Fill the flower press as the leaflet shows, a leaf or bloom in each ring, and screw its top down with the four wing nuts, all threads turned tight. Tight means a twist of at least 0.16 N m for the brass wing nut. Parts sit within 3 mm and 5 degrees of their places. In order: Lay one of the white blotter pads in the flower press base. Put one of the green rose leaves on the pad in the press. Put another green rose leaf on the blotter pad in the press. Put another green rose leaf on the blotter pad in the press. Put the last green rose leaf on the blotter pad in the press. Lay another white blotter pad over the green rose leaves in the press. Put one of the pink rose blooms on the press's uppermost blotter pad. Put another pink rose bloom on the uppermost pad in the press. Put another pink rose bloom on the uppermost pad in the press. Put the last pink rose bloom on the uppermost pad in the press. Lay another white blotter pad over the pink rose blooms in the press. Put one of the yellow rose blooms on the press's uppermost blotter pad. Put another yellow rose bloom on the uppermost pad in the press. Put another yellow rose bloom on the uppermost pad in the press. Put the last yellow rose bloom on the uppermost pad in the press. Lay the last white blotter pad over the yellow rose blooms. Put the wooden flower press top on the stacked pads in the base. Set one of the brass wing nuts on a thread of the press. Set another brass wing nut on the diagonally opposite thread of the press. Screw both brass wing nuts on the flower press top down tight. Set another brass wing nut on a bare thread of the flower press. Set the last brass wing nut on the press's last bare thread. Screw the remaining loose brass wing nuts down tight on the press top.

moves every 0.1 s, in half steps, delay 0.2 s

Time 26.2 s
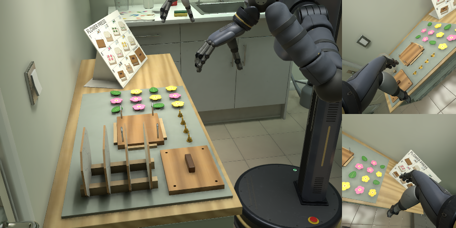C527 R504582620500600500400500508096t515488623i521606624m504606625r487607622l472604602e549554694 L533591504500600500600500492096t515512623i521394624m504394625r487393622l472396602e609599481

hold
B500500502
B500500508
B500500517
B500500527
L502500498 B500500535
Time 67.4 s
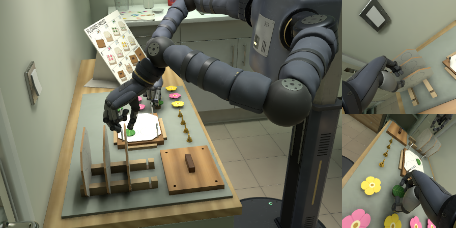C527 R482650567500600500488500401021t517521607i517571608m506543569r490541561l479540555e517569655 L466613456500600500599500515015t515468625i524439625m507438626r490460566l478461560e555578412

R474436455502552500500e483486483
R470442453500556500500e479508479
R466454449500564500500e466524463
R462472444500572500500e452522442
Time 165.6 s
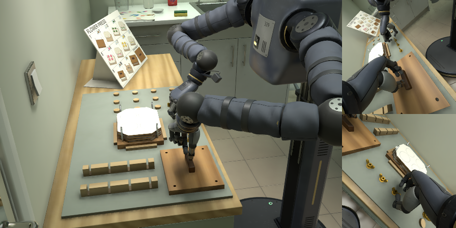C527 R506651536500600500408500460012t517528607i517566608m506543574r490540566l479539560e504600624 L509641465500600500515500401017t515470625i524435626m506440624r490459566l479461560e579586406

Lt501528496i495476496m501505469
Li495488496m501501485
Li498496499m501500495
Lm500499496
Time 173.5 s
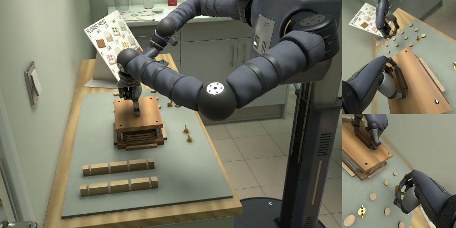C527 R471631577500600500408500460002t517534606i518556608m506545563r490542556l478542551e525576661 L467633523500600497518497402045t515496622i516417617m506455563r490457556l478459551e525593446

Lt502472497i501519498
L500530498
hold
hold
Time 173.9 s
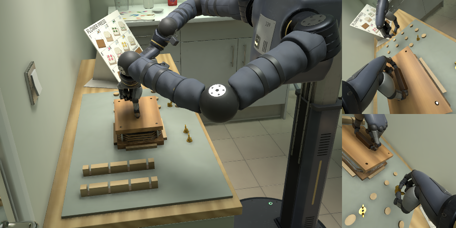C527 R472631577500600500408500460002t517534606i518556608m506545563r490542556l478542551e525576661 L467634523499600499518499402046t514497622i515419616m506455563r490457556l478459551e525594446

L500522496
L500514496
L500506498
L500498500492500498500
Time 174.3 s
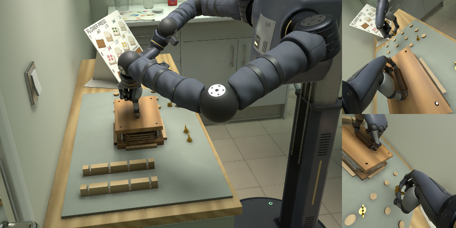C527 R472631577500600500408500460002t517534606i518556608m506545563r490542556l478542551e525576661 L467634523500600498518498402046t513497622i514419616m506455563r490457556l478459551e525594446

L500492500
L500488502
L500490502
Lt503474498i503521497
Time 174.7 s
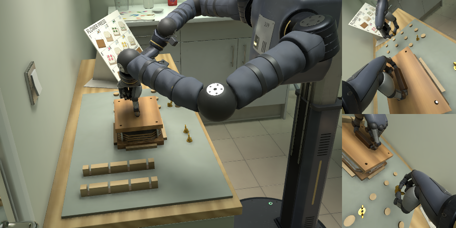C527 R471631577500600500408500460002t517534606i518556608m506545563r490542556l478542551e525576661 L467633523500600496518496402045t514495622i514417617m506455563r490457556l478459551e525593446

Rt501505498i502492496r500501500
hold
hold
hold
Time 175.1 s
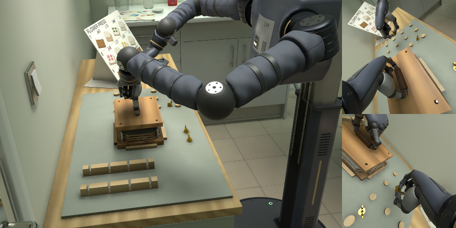C527 R471631577500600500408500460002t518534606i519556608m506545563r490542556l478542551e525576661 L467632523501600495518495402044t514495623i515416618m506455563r490457556l478459551e524592447

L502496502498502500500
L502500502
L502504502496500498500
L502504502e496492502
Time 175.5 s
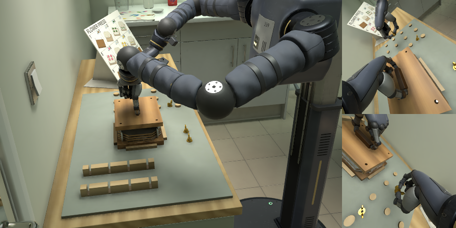C527 R471631577500600500408500460002t518534606i520556609m506545563r490543556l478542551e525576661 L467632523501600494517494402044t514495623i515416618m506455563r490457556l478459551e524592447

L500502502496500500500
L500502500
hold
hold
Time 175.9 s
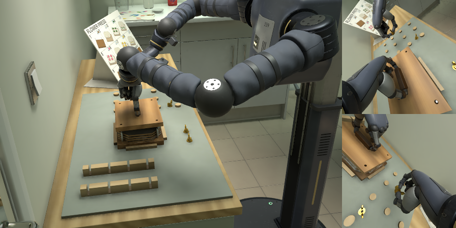C527 R471631577500600500408500460002t518534606i520556609m506545563r490543556l478542551e525576661 L467633523501600491517491402044t514495623i515416618m506455563r490457556l478459551e523591448

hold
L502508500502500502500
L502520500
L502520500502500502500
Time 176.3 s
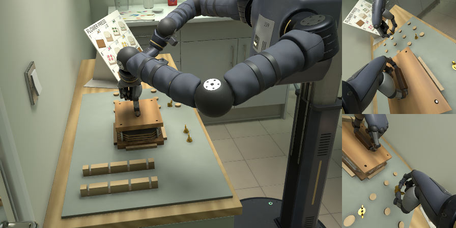C527 R471631577500600500408500460002t518534606i520556609m506545563r490543556l478542551e525576661 L467634523501600492517492402044t514495623i515416618m506455563r490457556l478459551e524591448

L500514500
Lt502475497i503523495
hold
hold
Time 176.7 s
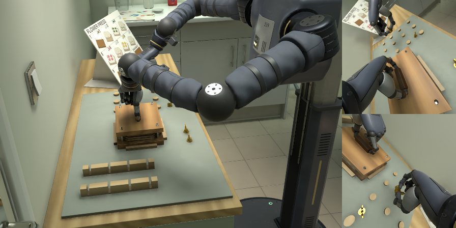C527 R471631577500600500408500460002t518534606i520556609m506545563r490543556l478542551e525576661 L467638523500600493517493402044t514495623i515416618m506455563r490457556l478459551e525594447

L502502500t500487500i501512499
Lt500499500i499500500
Lt500501502i500498503
Lt498501502i500498505
Lt500502502i500497507
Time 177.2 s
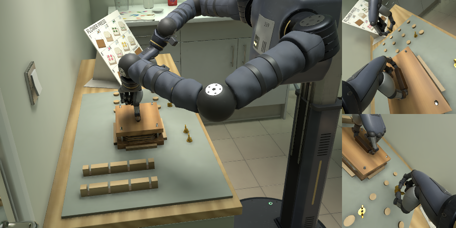C527 R471631577500600500408500460002t518534606i520556609m506545563r490543556l478542551e525576661 L467638523500600493517493402046t514496623i515416618m506455563r490457556l478459551e525594447

L500504498t500502501
Lt504502500i500496503
Lt501499500i500496501
L500504500i501495500
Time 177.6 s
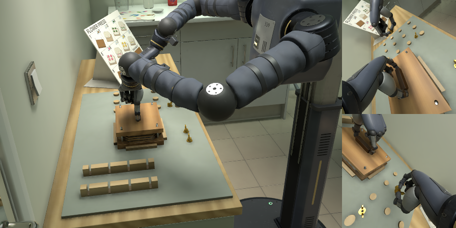C527 R471631577500600500408500460002t518534606i520556609m506545563r490543556l478542551e525576661 L467636523499600494517494402049t513499625i515414625m506455563r490457556l478459551e525593447

L500490500i500495500
L500478500
L500468500i500498500m500501504r500502502l500501501
L502474500i500499499m500501506r500501504l501502505
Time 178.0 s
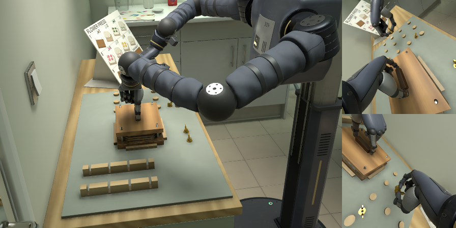C527 R471632577500600500408500460002t518534606i520556609m506545563r490543556l478542551e525576661 L467635523500600493517493402051t514498625i515409626m506455563r490457556l478459551e524592447

Lt501501499m500500506r500503505l501501504
Lm500500506r500501506l501501506
Lm500501505
Lm500501504r500499503l500501504
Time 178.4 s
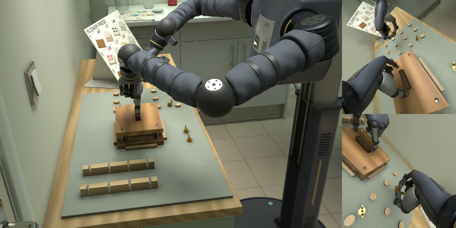C527 R471631577500600500408500460002t518534606i520556609m506545563r490543556l478542551e525576661 L467631523500600493517493402051t515498625i515408625m506456568r490459560l478460554e524591447

L508498500500494500500t501495497i500508492r500500503
L520498497502482500500t501489490i500513484r500500502
L538500494502464502500t500487484i501512484m500500501
L560502491502446502500t500490486i501509490
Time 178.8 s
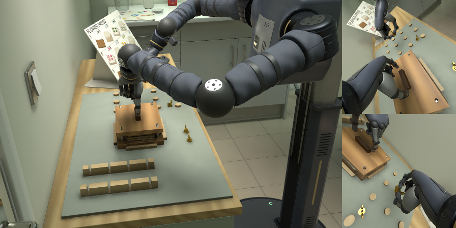C527 R471631577500600500408500460002t518534606i520556609m506545563r490543556l478542551e525576661 L468631523500600493521493402045t516495622i515414621m506457574r490460566l478461559e525591445

L574502493502434502500t500491492i500503497
L580504493504428502500t500497497i500504499
L584518494504424502500t500499499i500501500
L582538495504424502500t500499499i500503499m500500499r500500499l501499499
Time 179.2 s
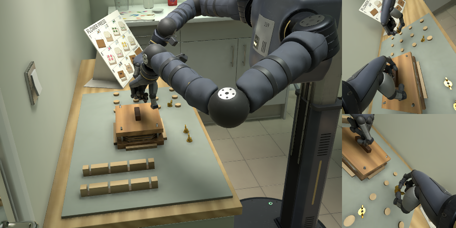C527 R471631577500600500408500460002t518534606i520556609m506545563r490543556l478542551e525576661 L482631522501600495560495420025t516481607i516425608m506457574r490460566l478461560e534593434

L578558493504426502500t500498500i500501500m499500500r499500500l501500500
L574574493502430502500t500499500i500502500m500500499r499500500
L562568495502444502500t500497499i500504499m500500498r500500498l500500499e525564527
L544550498502460500500t500501500i500501500m501500500r501500500l500499500e519546521
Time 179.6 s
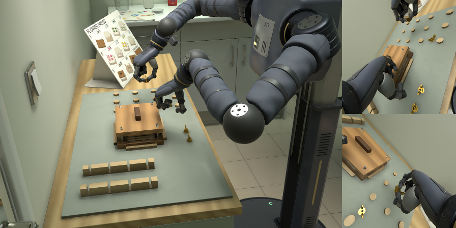C527 R471631577500600500408500460002t518534606i520556609m506545563r490543556l478542551e525576661 L500641520500600499593499464022t516479606i517427607m506457574r490460566l479461559e541607434

L524530499500476500500t501500500i500499500m500500501l500500501
Rt502505498i501492495 L510514500r500500501l500500501
L502504500
hold
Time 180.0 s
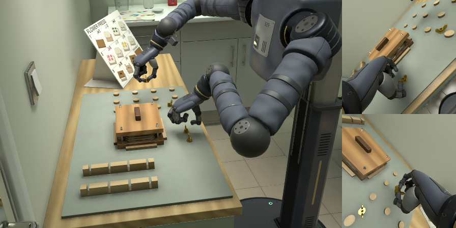C527 R471631577500600500408500460002t518534606i520556609m506545563r490543556l478542551e525576661 L508650520499600501600501490021t517479606i517429607m506457574r490460566l479461560e545614437

hold
R491502486 Lt500495500i500504500
R481504467
R466508443e446510452 Li500504500
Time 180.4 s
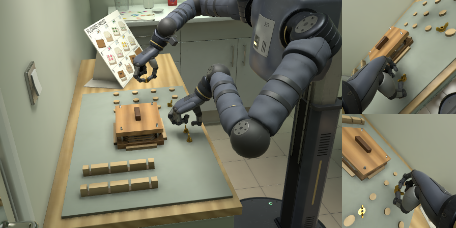C527 R471631576500600500408500460002t519534607i520556608m506545563r490543556l478542551e524577660 L508650520500600500600500490021t517479606i517428607m506456574r490460566l478461560e544614438

R453510426e433512435 Li500503500
R446510414e429514419 Lt500499500
R444512408e432514413 L500502500t500502500i500501500
R446512412 L500514500500502498500t500499499i500503499m500500499r500500499l501500499
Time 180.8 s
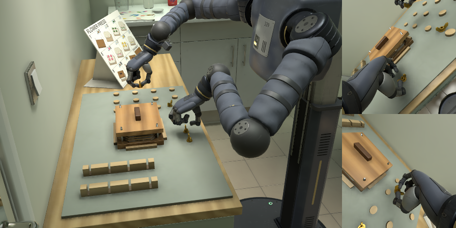C527 R464633565501600500408500460002t519534607i520556608m506545563r490543556l478542551e514578651 L508650520500600500599500490014t517474606i517433607m506456574r490460566l478461560e544614438

R453510422 L502526498500504498500t500499500i500501500m500500501r500500501l501500500
R466506443 L502528498500504500500i500502500m501500500r499500500
R478504463 L502522498i500499501m500500501r500500501
R489500482 L502510500
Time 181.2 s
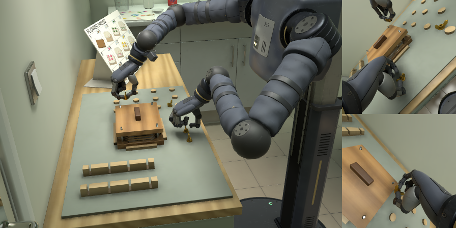C527 R452636544501600500408501460002t519534607i520556608m506545563r490543556l478542551e501582630 L508654520501600500599499488012t517473606i518435607m506457574r490460566l479461559e546615437

L500502502
hold
R500500502 L500500500
hold
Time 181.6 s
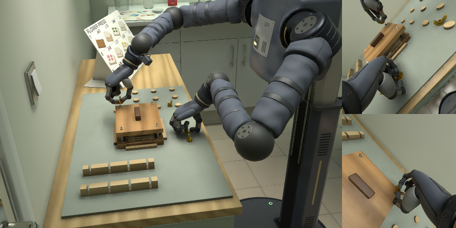C527 R450636541500600500408500460002t519534607i520556608m506545563r490543556l478542551e500582627 L508656520500600500599500488012t517473606i518434608m506457574r490460566l479461560e547615437

hold
Lt500495500i500505500
hold
Li501505500
Li501505500
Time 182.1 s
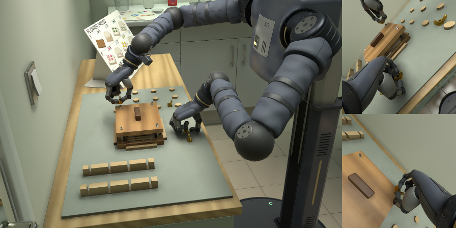C527 R450636541500600500408500460002t519534607i520556608m506545563r490543556l478542551e500582627 L508656520500600500599500488011t517472606i518435608m506457574r490460566l479461560e547615437

Lt501499500i501505500
Lt500498501i500505500
Lt500497500i500505500
Lt500500499i500502499
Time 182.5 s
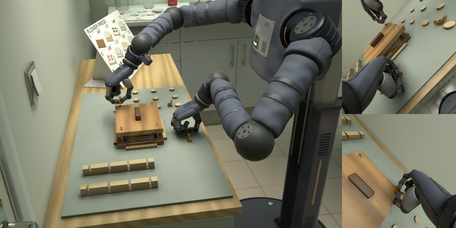C527 R450636541500600500408500460002t519534607i520556608m506545563r490543556l478542551e500582627 L508656520500600500599500488003t517467606i519441608m506457574r490460566l479461560e547615437

Lt501498498i501503498m500500498r500500498l500500499
Lt501495497i501505496m500500497r500500497l500500497
L500496500m500500497r500500497
L498486500t500494498i501507497m500500497r500500497l501500497
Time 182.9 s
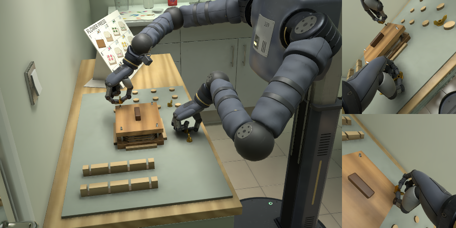C527 R450636541500600500408500460002t519534607i520556608m506545563r490543556l478542551e500582627 L508656520500600500599500488002t517467606i519443608m506457574r490460566l479461560e547615437

L492470494m500500497r500500497
L481456487m500500497r500500497l501499498
L465440475m500500497r500500497l500500498e479458483
L447424466e477444477
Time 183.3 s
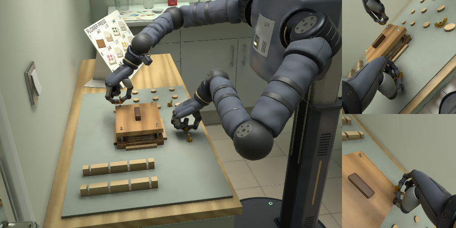C527 R450636541500600500408500460002t519534607i520556608m506545563r490543556l478542551e500582627 L506652519500600500599500488001t517466606i518444608m506457569r490460561l479461556e545613436

L432430457m500500497r500499497l500500498e487446473
L424458447500498498500e499458472
L430482449m500500497l500499498e505472478
L446492464e505482484
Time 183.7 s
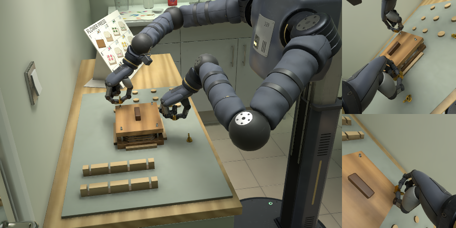C527 R450636541500600500408500460002t519534607i520556608m506545563r490543556l478542551e500582627 L494638510500600500599500488001t517466606i518444608m506456566r490460558l479460553e542602430

L469496479500500502500m500499498r499499499l500499499
L488500493
hold
Lm500499500r500498499l500499499
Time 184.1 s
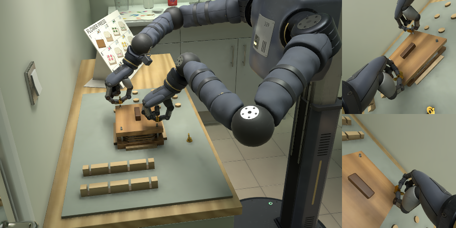C527 R450636541500600500408500460002t519534607i520556608m506545563r490543556l478542551e500582627 L484636503501600500599499489001t517466606i518444608m506456563r490459557l478459552e543599428

hold
hold
R498504500504494502500 L500504500500504504500
R496508502506488506500 L500510500500508506500
R496510500506490506500 L500512500500508504500
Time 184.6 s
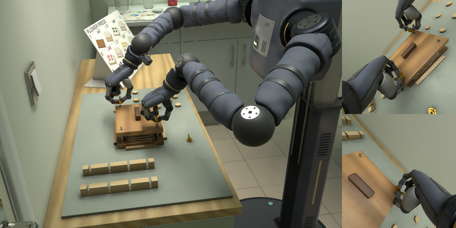C527 R450636541500600500409500459002t519534607i520556608m506545563r490543556l478542551e500582627 L484636503500600500599500488002t517466606i518444608m506455563r490457556l478458551e544599427

R498510500504494502500 L498510500
R500510500 L498508500
R500508502500502500500 L500508502500502500500
R500508502500516502500 L500506502500516500500
